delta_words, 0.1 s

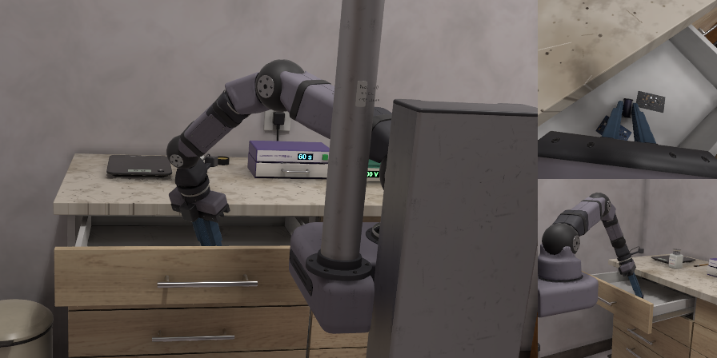R -94 532 1451, 24 91 34, 83 0 -57, 21. Camera 552, 1 24 97, 100 -6 0

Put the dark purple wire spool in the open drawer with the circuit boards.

R up 1 tipaway 0 close 7
